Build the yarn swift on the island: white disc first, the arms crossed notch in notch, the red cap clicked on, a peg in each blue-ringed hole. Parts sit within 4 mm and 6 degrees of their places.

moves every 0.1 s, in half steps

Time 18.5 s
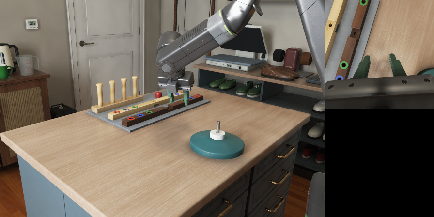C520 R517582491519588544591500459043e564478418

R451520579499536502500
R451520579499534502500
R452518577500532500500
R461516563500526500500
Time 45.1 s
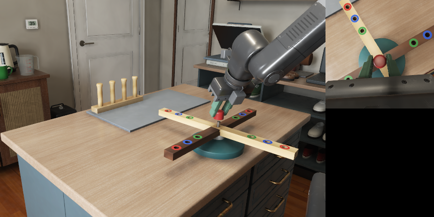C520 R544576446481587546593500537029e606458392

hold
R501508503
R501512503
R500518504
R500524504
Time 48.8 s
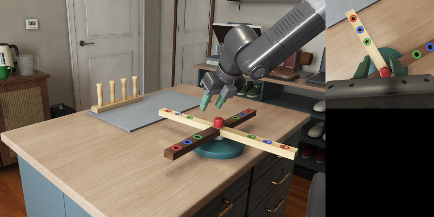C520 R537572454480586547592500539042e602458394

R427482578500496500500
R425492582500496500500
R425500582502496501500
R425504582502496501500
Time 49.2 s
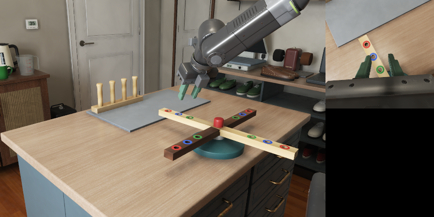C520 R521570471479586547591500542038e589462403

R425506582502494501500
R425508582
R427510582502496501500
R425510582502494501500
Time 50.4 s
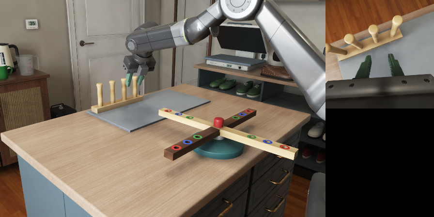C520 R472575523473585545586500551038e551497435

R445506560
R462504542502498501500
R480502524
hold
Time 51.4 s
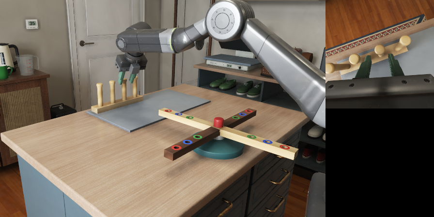C520 R465575530472585545585500552038e544510441

hold
hold
R496522513
R492540521
R488546525
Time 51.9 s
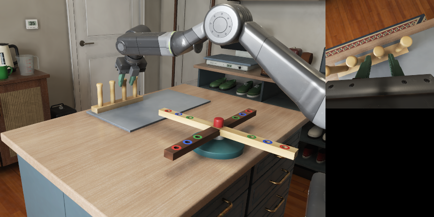C520 R465579532472585545585500552038e543514443

R486542524
R487540523
R488534521
R491522514
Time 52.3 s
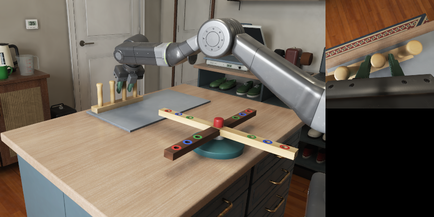C520 R462586536472585545585500552038e540523446

hold
hold
R498502504498500499462
hold
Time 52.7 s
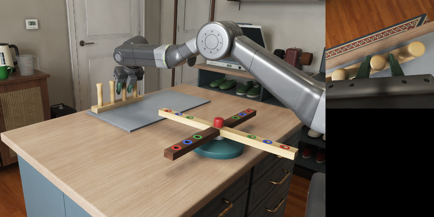C520 R462587537472585545585500552038e540524447

hold
hold
hold
hold
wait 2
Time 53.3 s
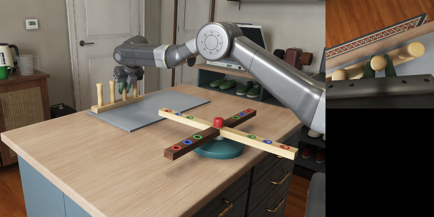C520 R462587537473585545585500552018e540524447

R498472504
R500440500
R518428480500504500500
R541438457500510500500
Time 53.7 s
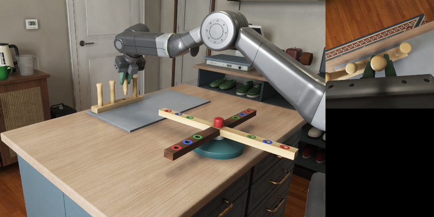C520 R465575533473585546586500551018e542517444

R557448441500512500500
R566462432498514499500
R570470429498516499500
R570472429498516499500
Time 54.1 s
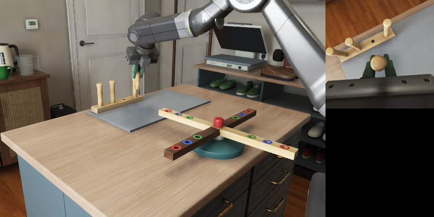C520 R480565517478585548591500541018e554493432

R571472427498514499500
R572474428498514499500
R571478427499516497500
R571480427499516497500
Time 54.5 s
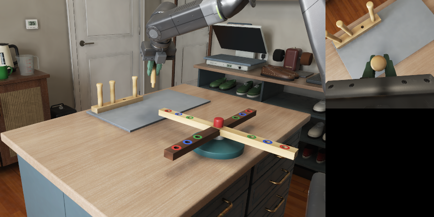C520 R496559501484585550595500530018e567477420

R571484426498514499500
R572488424498514499500
R574494425498514499500
R571498426498514499500
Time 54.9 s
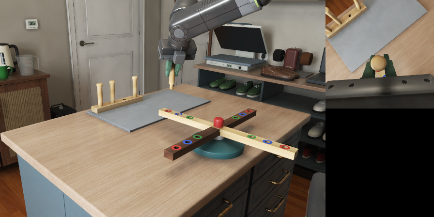C520 R512555483488585552598501520018e581466408

R571502426499514497500
R572506424499512497500
R574510425498512499500
R574514425498512499500
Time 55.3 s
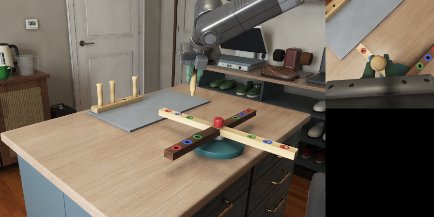C520 R528556466494585552599501511018e595460398

R571520426498512499500
R570522425498512499500
R570526425498512499500
R571530427498512499500
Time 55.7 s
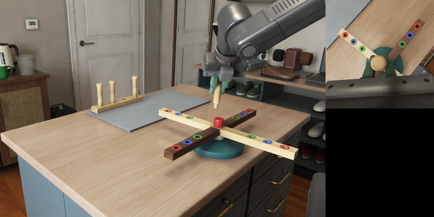C520 R542560450498585553600501503018e609457390

R571534427498510499500
R569534427498510499500
R569532427498512499500
R567532430498510499500
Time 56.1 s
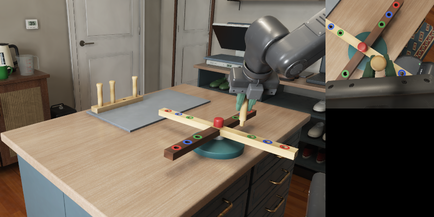C520 R560567431502585553600501494018e621456387

R555528442498508499500
R540520459498508499500
R518512480
R504506495
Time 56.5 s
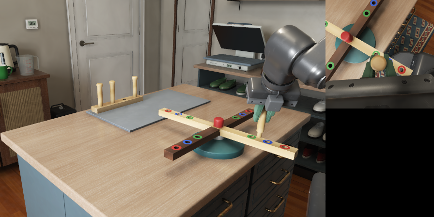C520 R568570423505585552599501490018e628457387

hold
hold
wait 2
R512506503
R525508503
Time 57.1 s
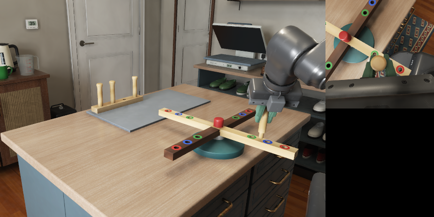C520 R570571423505585552599500490018e629457387

R527512504
R520514505
R509514504
R500512504
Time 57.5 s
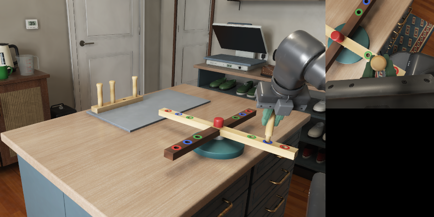C520 R574573423505585552600501490018e632457388

R497510505
R498510504
R500510504
hold
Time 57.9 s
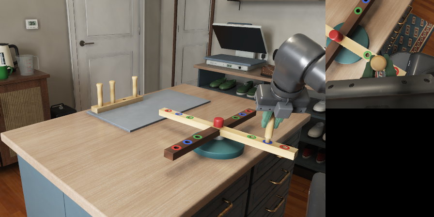C520 R574574423505585552600500490018e630457388

hold
R498504504
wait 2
R499510506
R500516509
R500516509
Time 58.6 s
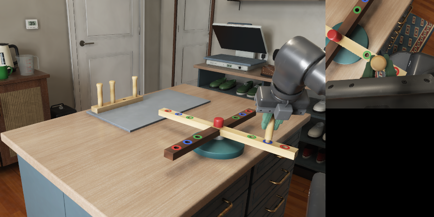C520 R574576423505585552599501490018e628457387

R501516507
hold
hold
hold
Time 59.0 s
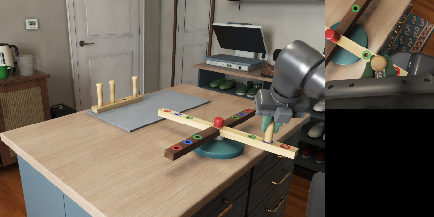C520 R574577423505585552600500490018e626457387

R497504505500500500510
R497504505500500500504
hold
hold
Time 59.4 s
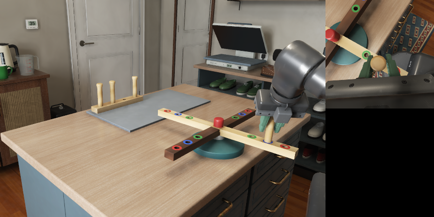C520 R574577424505585552600501490028e625457387

R498504504498500499518
hold
R499504506500500500500
hold
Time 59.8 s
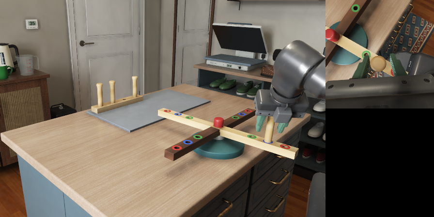C520 R574578424505585552600500490046e625457387

R498502504
hold
R497486505
R497458505
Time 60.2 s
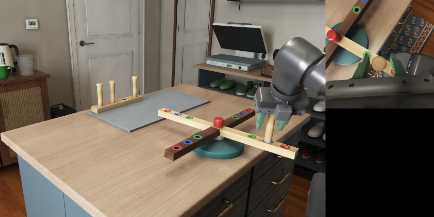C520 R574576424505585552600500490046e627457387

R500430504
R500410504
R483414516500498500492
R455438538501492498500
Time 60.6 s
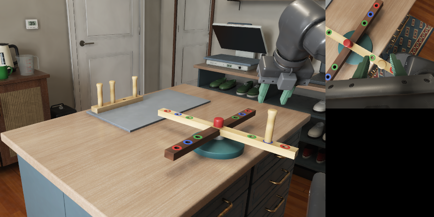C520 R572556426503585552600501492046e646459388

R429470559501488498500
R418498569501488498500
R414514572500486500500
R414520572502484501500
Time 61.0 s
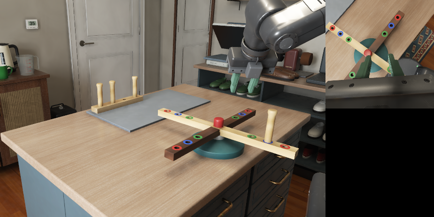C520 R554555440500586552600500502038e628457385

R415522570502484501500
R415522570502484501500
R414522572501484503500
R415522570499486502500
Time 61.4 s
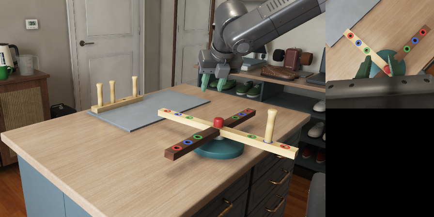C520 R536559455493585552599500513038e607457391

R413520569500486500500
R413522569502484501500
R413522569502484501500
R415522570500484500500
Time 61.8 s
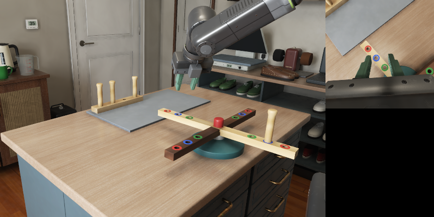C520 R518563469488585551597500524038e589462400

R415522570500484500500
R415522570502486501500
R413520569501486503500
R413520569499484502500
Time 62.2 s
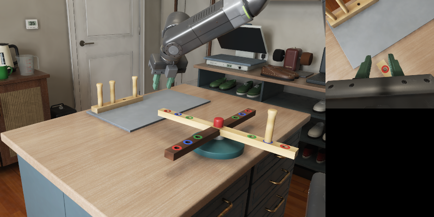C520 R500566484482585549594500534038e574470410

R415522570500484500500
R417522571500486500500
R415522570502486501500
R416520568502484501500
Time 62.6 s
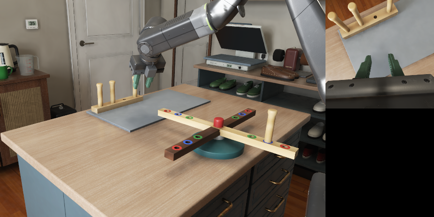C520 R481571499477585547589499545038e560481420

R416520568500484500500
R416520568500486500500
R419522567501486503500
R424520566501486503500
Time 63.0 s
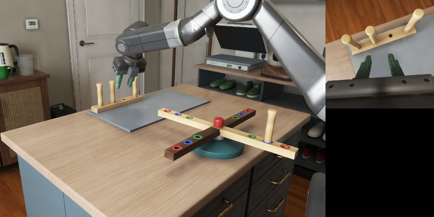C520 R464574513471585544584500555038e547498430

R439514553500490500500
R457512535500494500500
R477506520
R490504511
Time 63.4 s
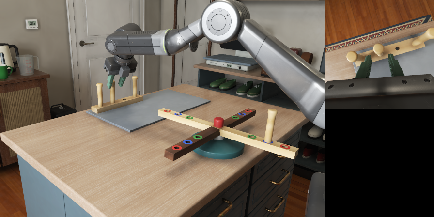C520 R456576519470585543582500558038e541511436

hold
hold
hold
R492518512500498500500
R488534521
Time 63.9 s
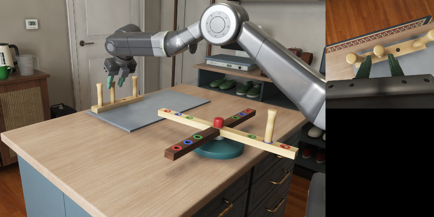C520 R455577520469585543581500558038e540512437

R486544524
R484540523
R486536520
R487534518
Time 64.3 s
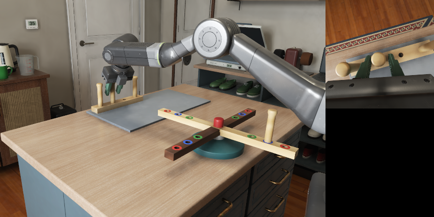C520 R452586525470585543581500558038e537521440

R491522514
hold
hold
R498504504499500502462
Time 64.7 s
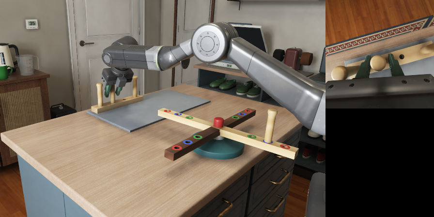C520 R452587526469585543581500559038e536524441

hold
R498504504500500500500
hold
R496504503
hold
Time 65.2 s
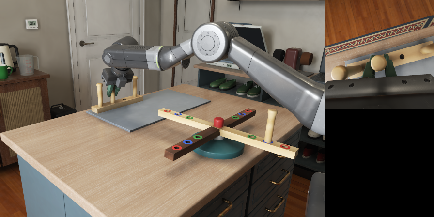C520 R452587526469585543581500559018e536524441

hold
hold
R498472504
R502442501
R521432484
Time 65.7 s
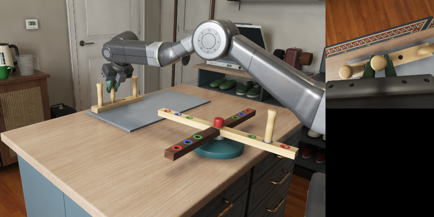C520 R452581525469585543581500559018e537521440

R544444464500502500500
R563458448
R572476439498504499500
R575488436
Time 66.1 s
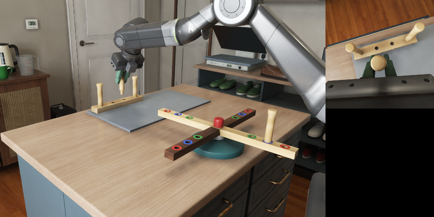C520 R465570514469584544582500557018e548498432

R578492435499502497500
R579494434499502497500
R579496434498502499500
R578500435498504499500
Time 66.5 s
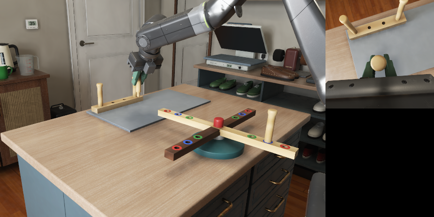C520 R482568499470584544583500556018e562480421

R578504435
R576508434
R578510435498502499500
R578514435
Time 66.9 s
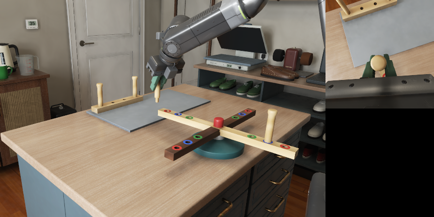C520 R499568484471585545584500554018e575470412

R574514438499502497500
R563512448
R548510461500502500500
R525508481
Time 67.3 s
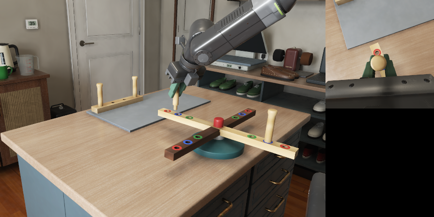C520 R512570472472585545585500553018e585464405

R506506496
hold
hold
hold
hold
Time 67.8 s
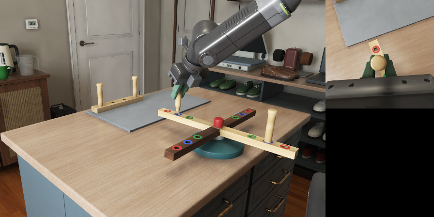C520 R514570470472585545585500553018e586464404

hold
hold
R500502504
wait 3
R500510504
R500516504
R499516506
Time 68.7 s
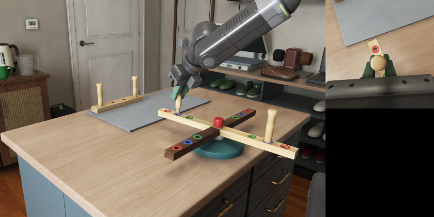C520 R515572471472585545585500553018e585464405

R500512504
R500510504
R498508504
R498508504
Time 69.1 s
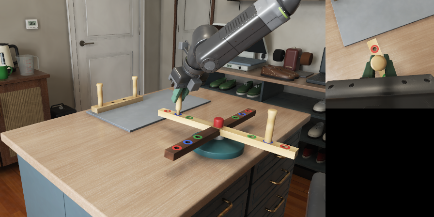C520 R515574471472585545585500553018e584464405

hold
R498504504
R498504504
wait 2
R499508502
